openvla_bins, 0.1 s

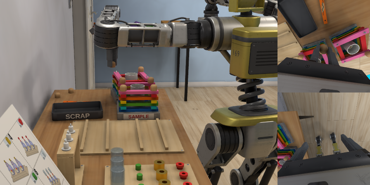R 333 -232 1768, -1 96 28, 97 -6 24, 110. L -112 -123 1581, -1 96 28, 47 -24 85, 26. Base. Camera 509, 1 -96 -28

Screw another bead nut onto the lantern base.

128 128 128 128 128 128 255 135 126 141 128 128 128 0 128 128 128
